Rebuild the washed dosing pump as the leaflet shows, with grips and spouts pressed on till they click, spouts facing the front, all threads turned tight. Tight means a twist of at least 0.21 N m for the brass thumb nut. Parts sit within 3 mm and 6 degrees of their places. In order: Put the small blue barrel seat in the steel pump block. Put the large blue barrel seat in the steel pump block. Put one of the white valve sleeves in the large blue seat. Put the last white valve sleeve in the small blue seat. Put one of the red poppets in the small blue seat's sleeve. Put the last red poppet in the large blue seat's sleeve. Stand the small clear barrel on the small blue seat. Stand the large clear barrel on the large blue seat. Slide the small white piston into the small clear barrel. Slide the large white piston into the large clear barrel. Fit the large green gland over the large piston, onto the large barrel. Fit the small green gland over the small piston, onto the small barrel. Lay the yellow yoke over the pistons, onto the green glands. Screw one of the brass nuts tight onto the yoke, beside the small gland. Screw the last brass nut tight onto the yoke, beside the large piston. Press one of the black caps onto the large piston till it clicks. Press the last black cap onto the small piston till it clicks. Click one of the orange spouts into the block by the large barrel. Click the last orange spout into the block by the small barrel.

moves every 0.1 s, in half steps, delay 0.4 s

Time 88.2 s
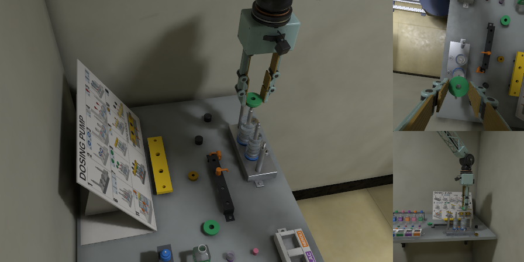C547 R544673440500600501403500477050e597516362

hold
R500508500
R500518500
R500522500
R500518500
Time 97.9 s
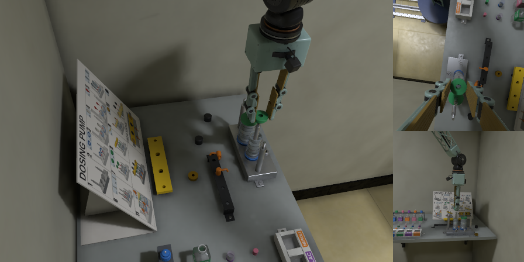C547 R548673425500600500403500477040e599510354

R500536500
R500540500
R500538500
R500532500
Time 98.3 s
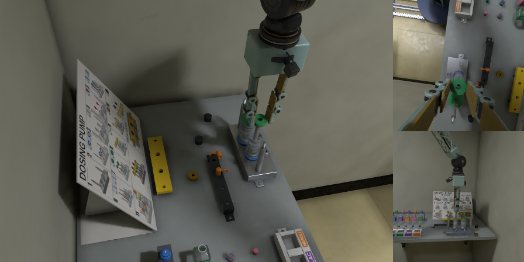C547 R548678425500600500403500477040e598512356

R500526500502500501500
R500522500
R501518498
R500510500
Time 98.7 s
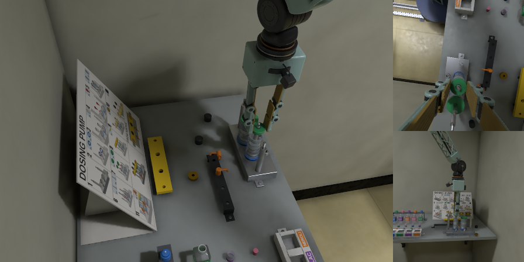C547 R548686425500600499403500477040e595516360

hold
hold
hold
hold
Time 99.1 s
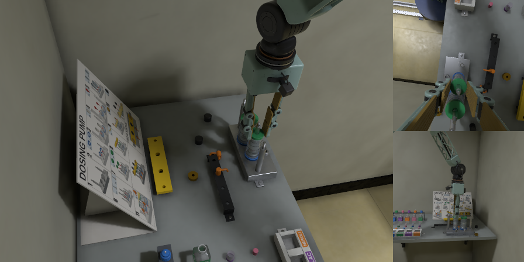C547 R548690425500600500403500477040e594517361

hold
R500500500500500500510
R500500500500500500509
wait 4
R500476500
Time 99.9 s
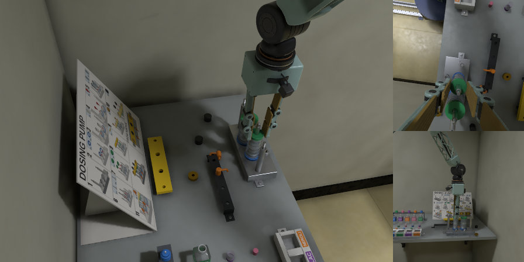C547 R548690425500600500403500477048e594517361

R497448498
R483422496
R462418496
R434454493
R409500491
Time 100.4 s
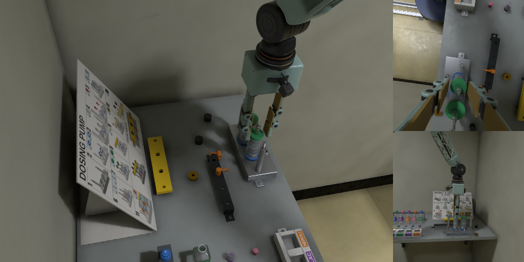C547 R548687425500600500403500477049e596515358

R400542490
R404556487500500500503
R409562488
R409564488
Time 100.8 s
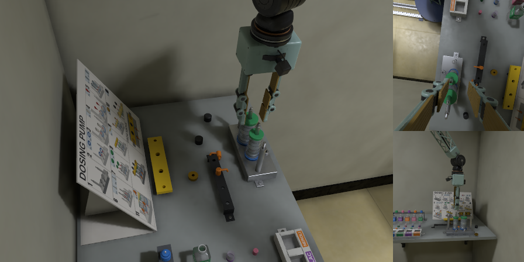C547 R538674424500600500403500477049e592514354

R409562488
R408562490
R408564490
R409564488
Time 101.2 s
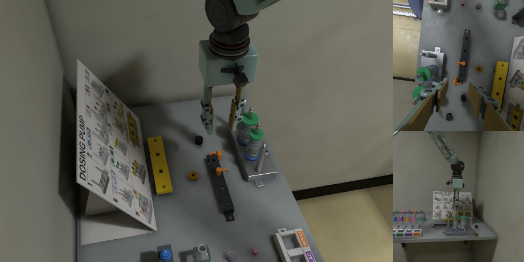C547 R517685421502600500403502477052e576526357

R410562489
R416558491
R434546493
R456532494
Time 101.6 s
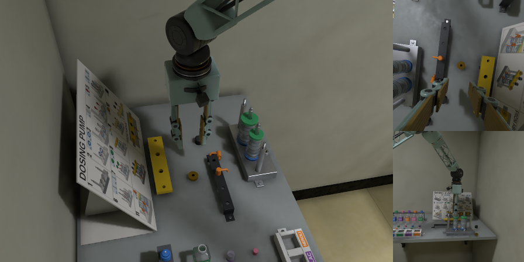C547 R497699419502600500403502477052e561540359

R478516497
hold
R500500500
hold
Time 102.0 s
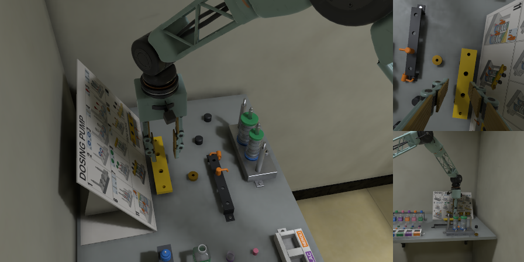C547 R480710417502600500403502477052e550551360

R498502499499500502500
hold
R500508500
R500522500
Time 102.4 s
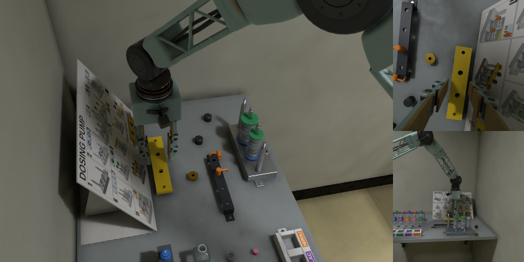C547 R479710417500600500403500477052e550551359

R499532502
R500526500
R500512500
R500504500
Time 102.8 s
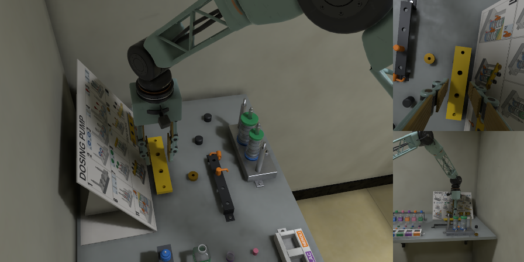C547 R479713417500600500403500477052e550552360

hold
hold
R500500500500500500483
hold
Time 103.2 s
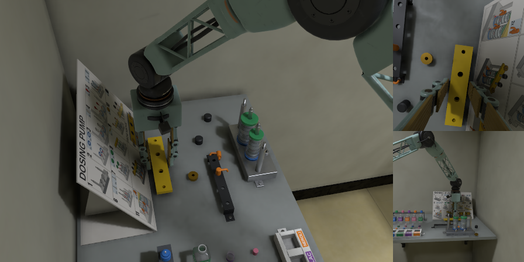C547 R479717417500600500403500477052e549555361

hold
hold
hold
hold
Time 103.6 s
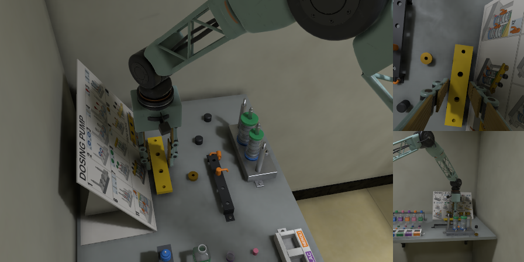C547 R479717417500600500403500477050e549555361

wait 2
R502480501
R509462501
R534448507
R560446515500500500490
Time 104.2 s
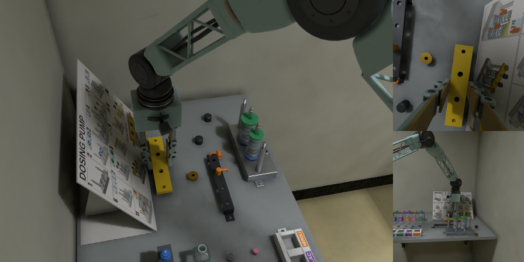C547 R479717417500600500403500477043e549555361

R577444519
R583444521
R584448519
R584448519
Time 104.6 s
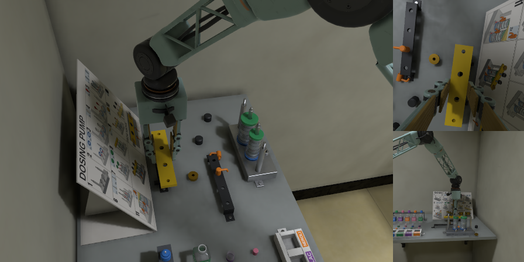C547 R486707419499600501403499477043e556546360

R583446521
R583446521
R583446521
R583446521
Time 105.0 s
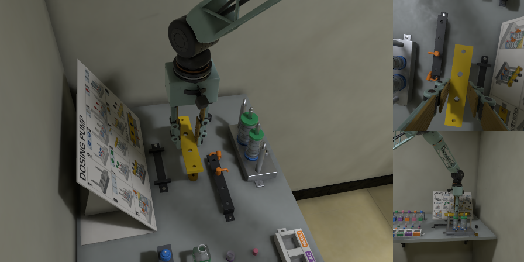C547 R504695423498600501403498477043e569533360

R583446521
R586448520
R583456521
R578468520
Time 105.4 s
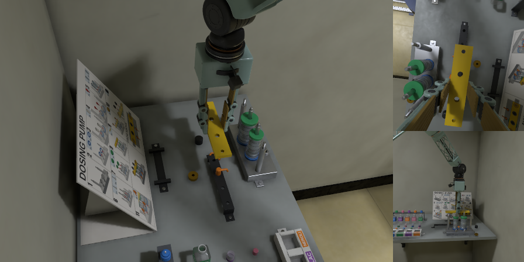C547 R522683427498600500403498477043e583522359

R562488516
R542502510
R520508506
hold
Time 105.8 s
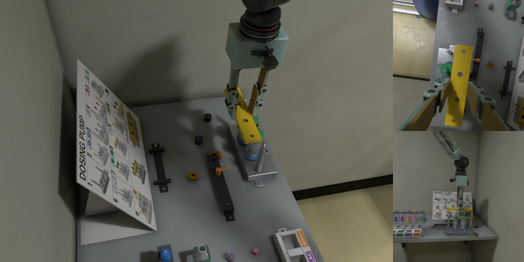C547 R542674432498600500403498477043e596514358

hold
hold
R500508500
R500516500
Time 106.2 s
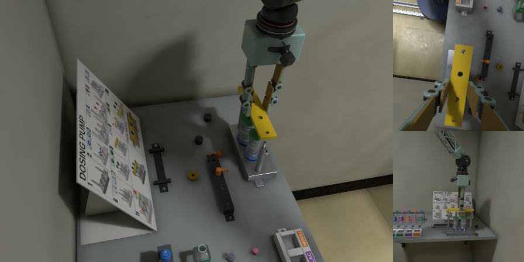C547 R546675433500600500403500477043e598514359

R500520500
R500518500
R500524500
R501532498
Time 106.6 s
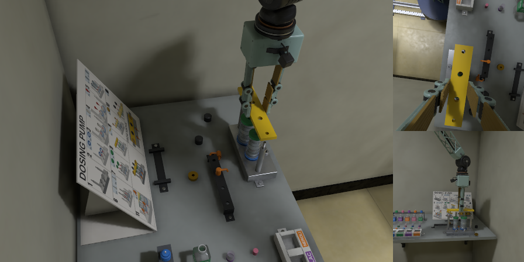C547 R546677433500600500403500477043e597515360

R501532498
R500528500
R500522500
R500516500
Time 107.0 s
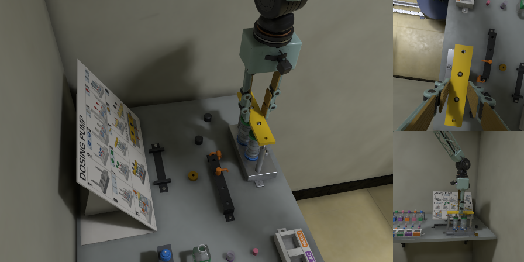C547 R546682433500600500403500477043e596517362

R500508500
hold
hold
R500500500500500500510
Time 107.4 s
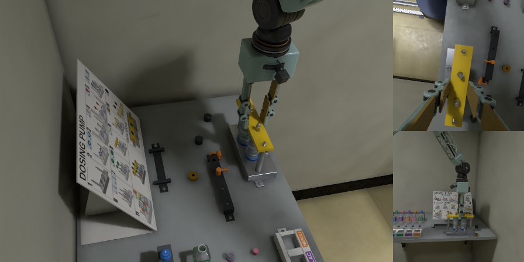C547 R546687433500600500403500477043e594520364

R500500500500500500508
hold
hold
hold
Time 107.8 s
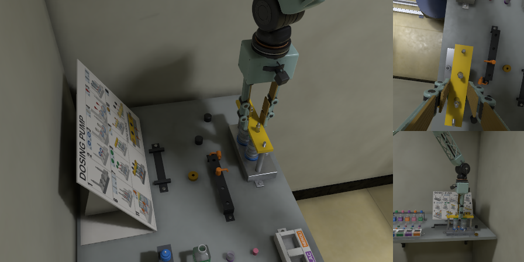C547 R546688433500600500403500477044e594520364

hold
R498480499
R492458497500496500500
R474440485500482500497
R454444471500470500496
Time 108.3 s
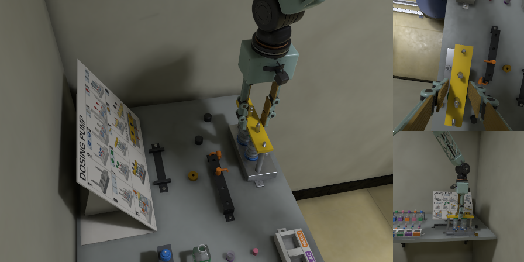C547 R546688433500600500403500477051e594520364

R443484463500462500500
R437528461500458500495
R435560465498458499500
R438566462498460499500
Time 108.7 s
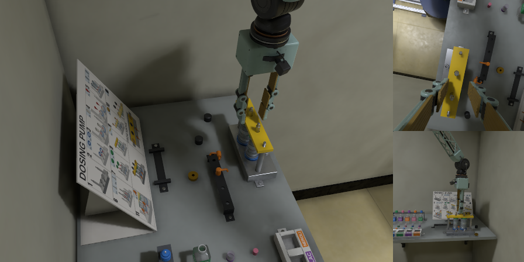C547 R541677429499600500406500465050e595515358

R442568465499462502500
R442570465501462503500
R440568464501460503500
R442568465501460503500
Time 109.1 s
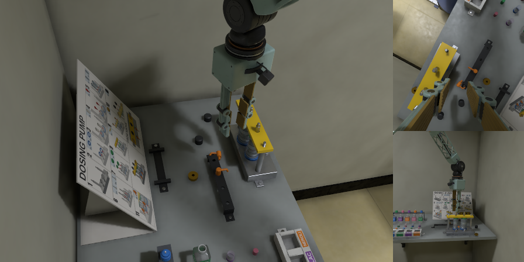C547 R527686421501600500422501438045e583521357

R445566467501464503500
R448560469501466503500
R459546474501474503500
R473530484499482504500
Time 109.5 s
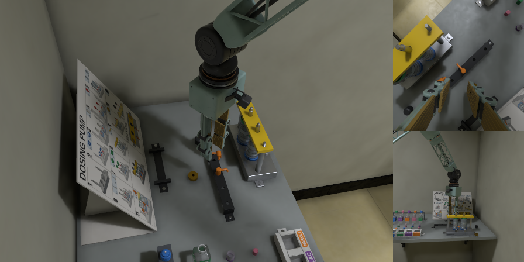C547 R512703413501600500447501415045e570530358

R488514492
R498504499499498502500
hold
hold
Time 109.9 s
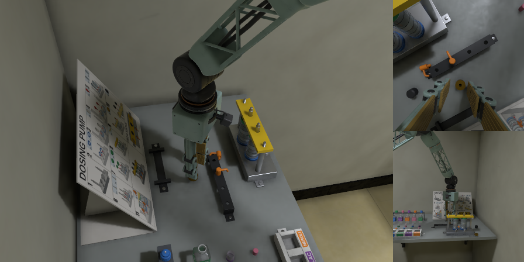C547 R505712408501600500462501407045e562538357

R500516500
R500532500
R499536502
R500524500
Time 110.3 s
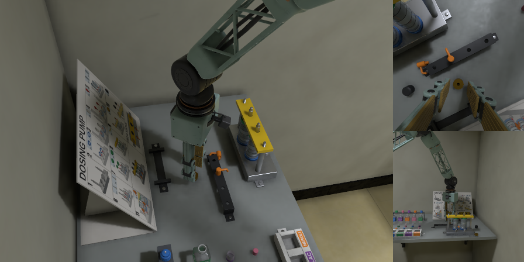C547 R505713408501600500463500407045e561538358

R500510500
hold
hold
R500500500502500501472
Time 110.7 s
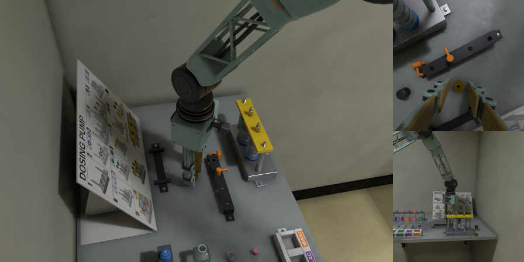C547 R504719408501600499463500407045e559542360

R500500500
R500498500500500500500
hold
hold
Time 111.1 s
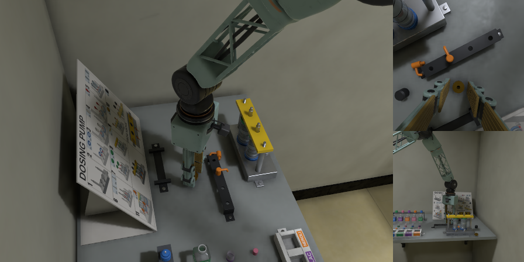C547 R505719408500600500463500407045e559542360

hold
hold
hold
R504482501500492500500
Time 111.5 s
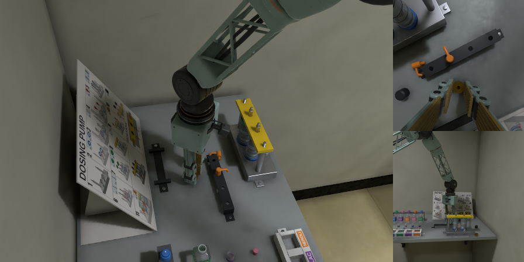C547 R505719408500600500463500407027e559542360

R513464502500482500500
R525452503500466500500
R535456502498452499500
R539458503498446499500
R539458503498444499500
R539458503499444497500
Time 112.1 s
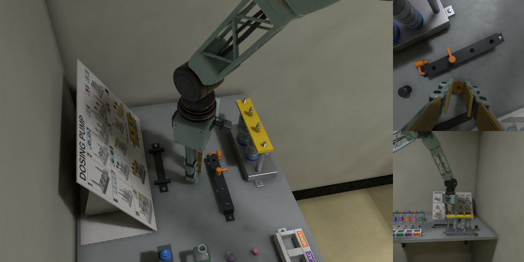C547 R507713408500600501477500403027e563537358

R539458503499444497500
R539458503499442497500
R539460503499442497500
R539458503499444497500
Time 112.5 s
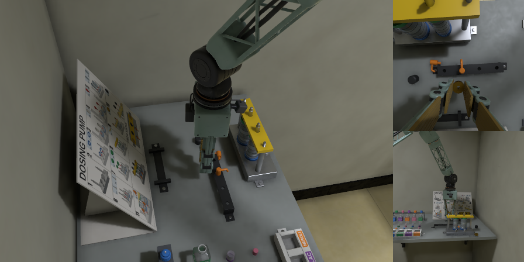C547 R515705409499600500514500401027e571528356

R541458504499444497500
R541458504498442499500
R539460503498442499500
R539460503499444497500
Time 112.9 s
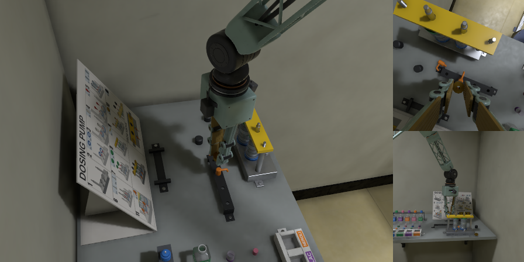C547 R524695409500600500556500417027e579521353

R538460504501444498500
R538464504499442497500
R539470503499442497500
R539478503499444497500
